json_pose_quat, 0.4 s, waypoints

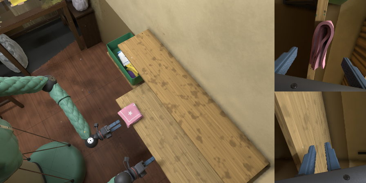R 727 -470 865, 95 4 -31, 31 1 95, 20. L 682 -152 781, 100 1 0, 0 -5 100, 95. Base. Camera 595 -554 2079, 23 37 -90, 84 -55 -2
{"right": {"position": [0.727, -0.470, 0.865], "rotation": [0.406, 0.562, 0.584, 0.423], "gripper": 0.020}, "left": {"position": [0.682, -0.152, 0.781], "rotation": [0.485, 0.512, 0.489, 0.514], "gripper": 0.095}, "base": [0.000, 0.000, 0.000]}

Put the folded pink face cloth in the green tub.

{"right": {"position": [0.728, -0.470, 0.865]}, "left": {"position": [0.741, -0.150, 0.780], "rotation": [0.499, 0.498, 0.502, 0.501]}}
